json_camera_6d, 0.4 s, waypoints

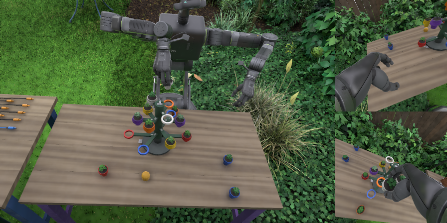R 3 -150 1004, 13 68 72, -18 73 -66, 40, tips 15 18 125, 24 73 126, 7 74 125, -10 43 56, -22 41 51. L 378 -67 1195, -49 59 65, -1 -75 67, 61, tips 15 -9 125, 24 -84 126, 6 -84 126, -10 -40 66, -21 -39 60. Base. Camera 998, 7 -67 -74
{"right": {"position": [0.003, -0.150, 1.004], "rotation": [0.974, 0.043, -0.220, -0.182, 0.728, -0.661], "gripper": 0.040, "thumb": [0.015, 0.018, 0.125], "index": [0.024, 0.073, 0.126], "middle": [0.007, 0.074, 0.125], "ring": [-0.010, 0.043, 0.056], "little": [-0.022, 0.041, 0.051]}, "left": {"position": [0.378, -0.067, 1.195], "rotation": [-0.873, -0.318, -0.369, -0.011, -0.745, 0.667], "gripper": 0.061, "thumb": [0.015, -0.009, 0.125], "index": [0.024, -0.084, 0.126], "middle": [0.006, -0.084, 0.126], "ring": [-0.010, -0.040, 0.066], "little": [-0.021, -0.039, 0.060]}, "base": [0.000, 0.000, 0.000]}

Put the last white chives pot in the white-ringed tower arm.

{"right": {"position": [0.017, -0.044, 0.879], "rotation": [0.941, 0.134, -0.309, -0.313, 0.690, -0.653], "gripper": 0.025, "thumb": [0.016, 0.031, 0.123], "index": [0.024, 0.067, 0.125], "middle": [0.006, 0.067, 0.123], "ring": [-0.010, 0.042, 0.056], "little": [-0.021, 0.041, 0.052]}, "left": {"position": [0.378, -0.067, 1.195], "rotation": [-0.874, -0.317, -0.369, -0.011, -0.745, 0.667], "gripper": 0.061, "thumb": [0.015, -0.008, 0.125], "index": [0.024, -0.085, 0.126], "middle": [0.006, -0.085, 0.126], "ring": [-0.010, -0.040, 0.066], "little": [-0.021, -0.039, 0.060]}, "base": [0.000, 0.000, 0.000]}
